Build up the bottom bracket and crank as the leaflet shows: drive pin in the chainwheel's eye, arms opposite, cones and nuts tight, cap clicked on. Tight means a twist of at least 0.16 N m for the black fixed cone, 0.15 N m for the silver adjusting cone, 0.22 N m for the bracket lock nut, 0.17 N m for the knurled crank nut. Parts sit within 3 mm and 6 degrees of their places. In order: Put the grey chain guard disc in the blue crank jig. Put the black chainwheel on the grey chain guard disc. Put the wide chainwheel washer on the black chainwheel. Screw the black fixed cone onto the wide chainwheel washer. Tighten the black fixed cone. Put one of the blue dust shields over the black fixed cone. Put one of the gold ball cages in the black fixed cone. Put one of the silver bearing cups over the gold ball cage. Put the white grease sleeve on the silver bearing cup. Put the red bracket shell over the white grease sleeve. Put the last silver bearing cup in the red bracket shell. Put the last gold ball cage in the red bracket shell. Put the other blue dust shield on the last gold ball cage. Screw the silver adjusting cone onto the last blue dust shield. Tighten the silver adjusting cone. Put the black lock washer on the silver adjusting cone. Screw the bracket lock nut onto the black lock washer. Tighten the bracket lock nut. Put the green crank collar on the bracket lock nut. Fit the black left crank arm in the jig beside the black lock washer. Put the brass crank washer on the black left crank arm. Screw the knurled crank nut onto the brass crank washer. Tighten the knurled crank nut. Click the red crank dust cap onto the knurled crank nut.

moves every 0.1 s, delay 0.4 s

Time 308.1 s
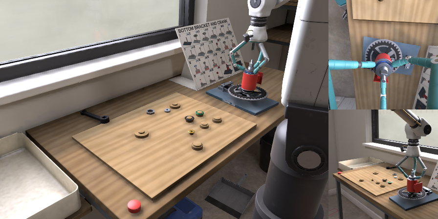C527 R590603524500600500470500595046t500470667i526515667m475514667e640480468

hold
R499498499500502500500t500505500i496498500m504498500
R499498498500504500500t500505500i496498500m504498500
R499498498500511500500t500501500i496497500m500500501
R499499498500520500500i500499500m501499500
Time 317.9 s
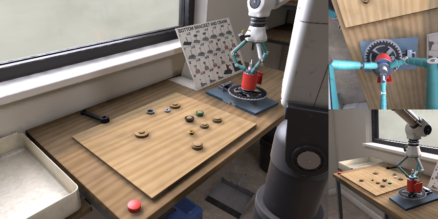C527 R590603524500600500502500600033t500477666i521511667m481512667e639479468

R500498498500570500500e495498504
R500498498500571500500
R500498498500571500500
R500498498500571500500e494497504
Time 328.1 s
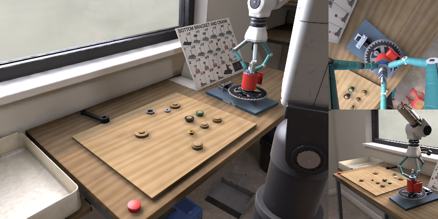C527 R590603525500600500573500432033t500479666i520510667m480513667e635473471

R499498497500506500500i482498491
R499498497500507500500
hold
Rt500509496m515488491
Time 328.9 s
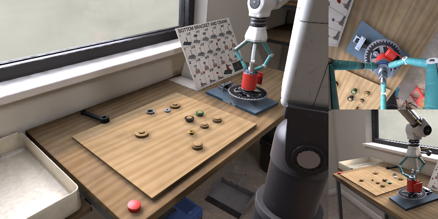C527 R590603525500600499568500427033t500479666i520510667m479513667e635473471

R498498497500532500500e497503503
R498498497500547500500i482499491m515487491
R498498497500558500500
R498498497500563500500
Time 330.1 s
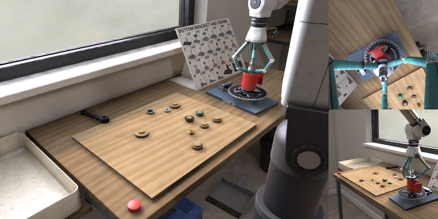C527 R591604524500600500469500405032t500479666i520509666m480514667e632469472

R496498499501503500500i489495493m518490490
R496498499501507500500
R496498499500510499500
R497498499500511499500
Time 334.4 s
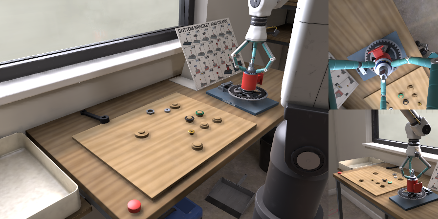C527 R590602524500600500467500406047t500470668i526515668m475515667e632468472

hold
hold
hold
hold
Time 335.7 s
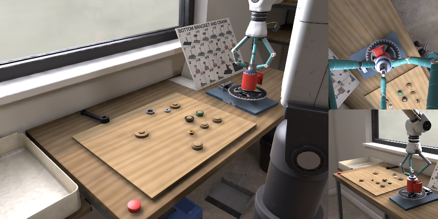C527 R590598524500600500467500406047t500470668i526515668m475515667e633467470

R482459486500497500500t500498500m499500501
R466471477500492500500t500497501i502501501
R453489469500486500500e491503508
R446507465500481500500e486514516
R446518465500477500500
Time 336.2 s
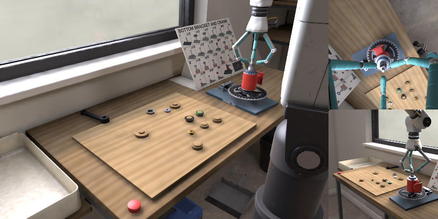C527 R590592524500600500467500406038t500475666i522513667m479512666e635463468

R450525467500476500500
R454528469500475500500
R457528471500475500500
R458527472500475500500
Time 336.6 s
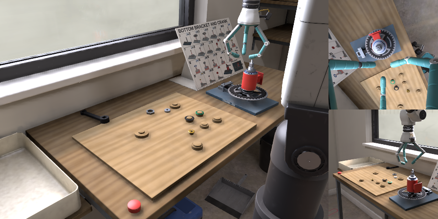C527 R577586516500600500479500402043t500472667i524514667m476514668e633461469

R458526471500475500500
R457525470500475500500
R457524468500475500500
R457525464500475500500
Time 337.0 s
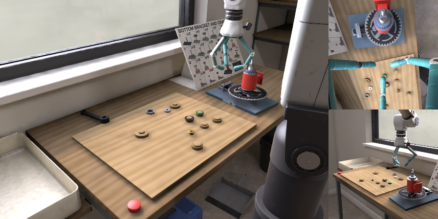C527 R561595506500600500507500400043t500472667i524514667m476514668e626469476

R457526459500476501500
R458529455500477500500
R462530456500481500500
R467532460500485500500
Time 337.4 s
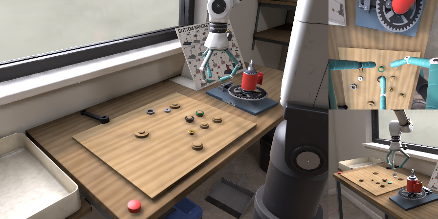C527 R547604497501600500536500407043t500472667i524514667m476514668e617479483

R477531471
R487528482
R495518491
hold
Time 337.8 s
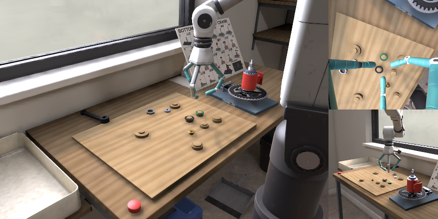C527 R533614484501600500559499419043t500472667i524514667m476514668e607493488

R501502497
hold
hold
hold
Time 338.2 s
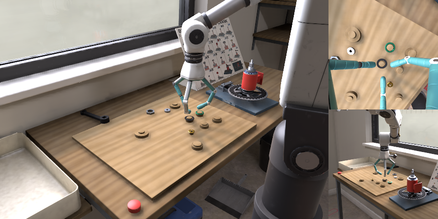C527 R526624477500600500565499424043t500472667i524514667m476514668e600502489

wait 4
R499505500
R498512501
R498516501
R498516501
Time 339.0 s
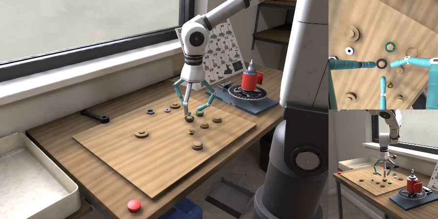C527 R526624476500600500565500424043t500472667i524514667m476514668e599503489

R499515499
R500514499
hold
hold
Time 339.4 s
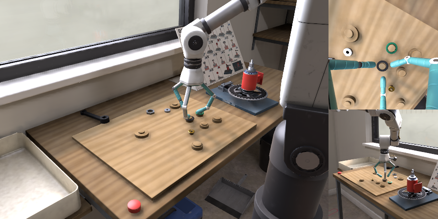C527 R526628477500600500565499424043t500472667i524514667m476514668e598505489

hold
hold
Rt500502500i498499500m503499500
Rt500505500i496498500m504498500
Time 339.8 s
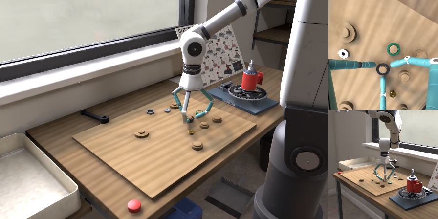C527 R526633477500600500565500424043t500472667i524514667m476514668e596507489

Ri496498500m504498500
Rt500505500i496498500m504497500
Rt500504500i496498500m504497500
Rt500505500i496498500m504497500
Rt500501499i499499499m501499499
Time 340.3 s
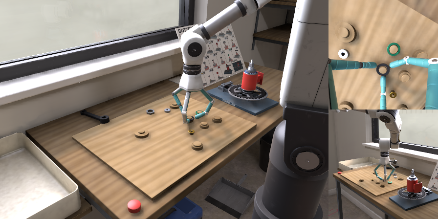C527 R526633477500600500565500424037t500475667i521512667m479512667e596508489

R501500498t500502498i496498498m504498497
Rt500503498i495497497m505497497
Ri496498498
hold
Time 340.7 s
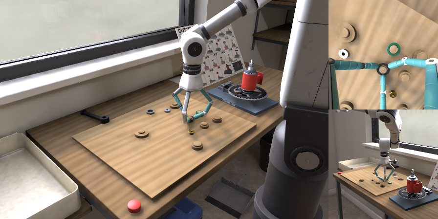C527 R526633477500600500565500424030t500479668i518511668m481511668e596508489

hold
R500496499
R500491499
R500482499
R501474500
R506465505
R512458512
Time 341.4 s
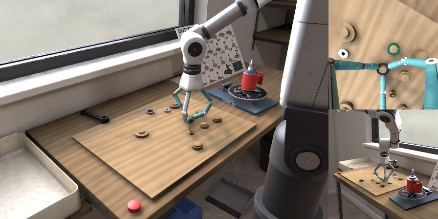C527 R526633477500600500565500424027t500481666i518510667m482510667e596507489

R520452522
R526449531500499500500
R533448536
R536449537e538455485
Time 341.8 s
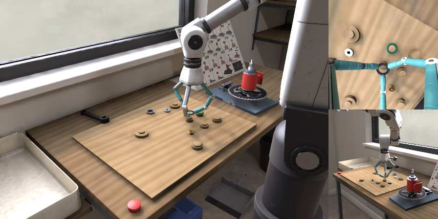C527 R526626478500600500565500424027t500481666i518510667m482510667e599503489

R540450536
R543453535
R549457534
R552461534
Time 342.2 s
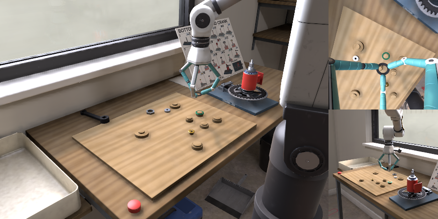C527 R534610487500600500565500424027t500481666i518510667m482510667e609489487

R556470535
R558479536
R561489537e524485479
R561495538
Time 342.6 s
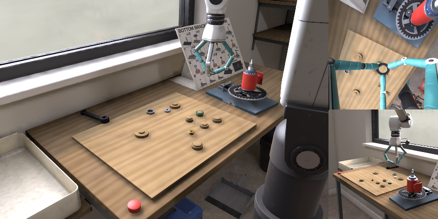C527 R548595499500600500565500424027t500481666i518510667m482510667e621475480

R560499537
R557500534
R546501528
R534500520
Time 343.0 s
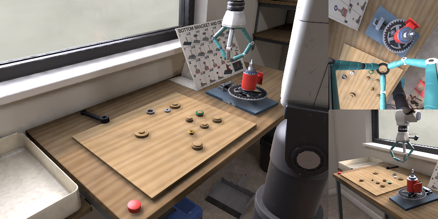C527 R567587511500600500565500424027t500481666i518510667m482510667e631465472

R520500511
hold
hold
hold
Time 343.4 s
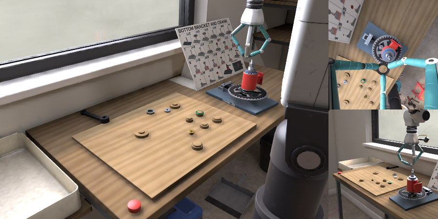C527 R586587522500600499565499424027t500481666i518510667m482510667e636463467

hold
hold
hold
R499499499
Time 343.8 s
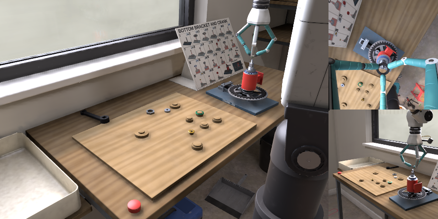C527 R591587525500600499565500424027t500481666i518510667m482510667e637463466

R498499499
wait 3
R499505496
R499511493
R499520493
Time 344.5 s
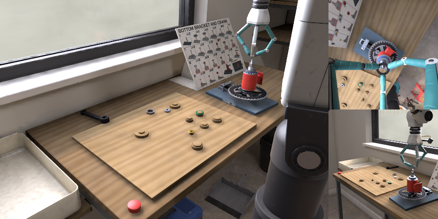C527 R591587525500600500565500424027t500481666i518510667m482510667e637463467

R499524496e495516509
R500523497
R499519499501502500500
R500512499501508500500
R499506499501515500500
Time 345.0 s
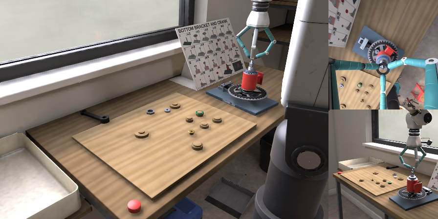C527 R590591524500600500565500424027t500481666i518510667m482510667e636464467

R499502499500521500500
R499501498500523500500
R499500498500524500500
R499500499500524500500
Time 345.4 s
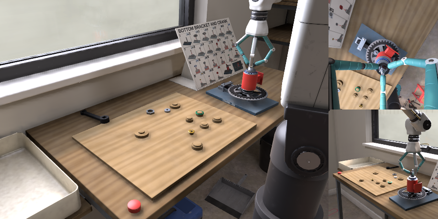C527 R590598524500600500563500423027t500481666i518510667m482510667e635468470

R500500499500524500500
R499501499500522500500
R499502499500516500500
R499504499e499509504
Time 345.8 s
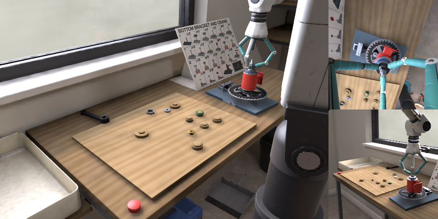C527 R590599524500600500542500409027t500481666i518510667m482510667e633467471

R499504499
R499504499
hold
hold
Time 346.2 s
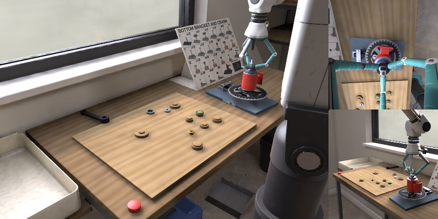C527 R590600524500600500519500402027t500481666i518510667m482510667e632466471

hold
hold
Ri498499499m502499499
Rt500501500i499500500m501500500
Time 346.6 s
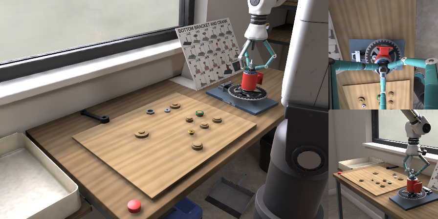C527 R590601524500600500516500401027t500481666i518510667m482510667e632468472

Rt500499500i501500500m499500500
Rt500498500i502501500m498501500
Rt500496500i502501500m497501500
R500499498t500496500i503502500m497502500
Rt500495500i504503500m496502500
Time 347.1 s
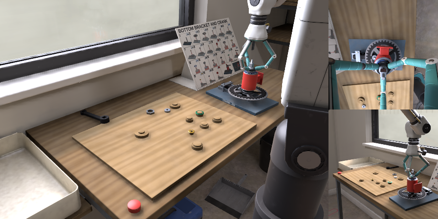C527 R590601524500600500516500401027t500481666i518510667m483510667e632468472

Rt500496501
hold
Ri500501501m499501501
R499495499
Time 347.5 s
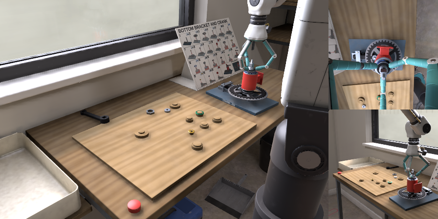C527 R590601524500600500516500401035t500476666i521511667m479512667e632468472

R499490499
R500485499
R500483498
R500486498
R499491498
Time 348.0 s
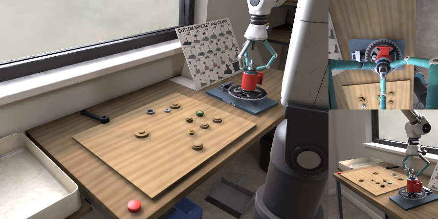C527 R590601524500600500516500401042t500473667i523514668m476514668e632468472

hold
hold
R500498499
hold
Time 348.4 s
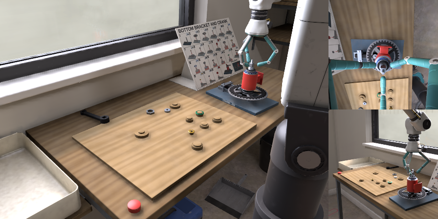C527 R590596524500600500516500401042t500473667i523514668m476514668e633465470

R500496499
R499487499
R497477498
R486469494500498500500
R472468489500495500500
R455480483500489500500
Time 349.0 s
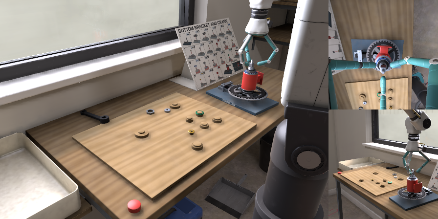C527 R590596524500600500516500401042t500473667i523514668m476514668e633465470

R443496480500483500500
R439510478500479500500
R440518479500476500500e477530525
R445520480500476500500
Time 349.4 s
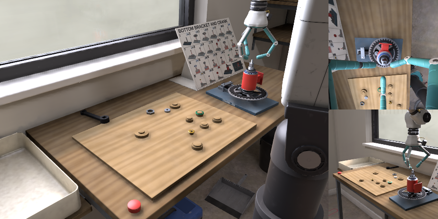C527 R587588523500600500518500402042t500473667i523514668m476514668e634461468

R449520482500475500500
R452518483500475500500
R453518483500475500500
R454517483500475500500
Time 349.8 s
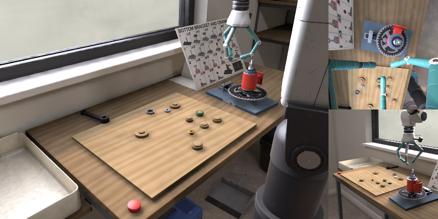C527 R568589517500600500538500408042t500473667i523514668m476514668e628465474

R456516483500475500500
R456515484500475501500
R456514483500475501500
R456515483500475501500
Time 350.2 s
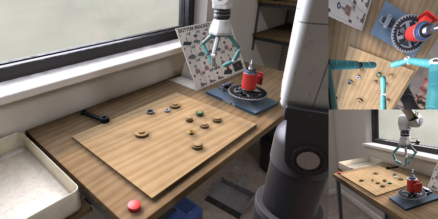C527 R551595512500600500563500422042t500473667i523514668m476514668e621475481

R455515483501475500500
R455516483501475500500
R453516483501475500500
R451516482500476500500
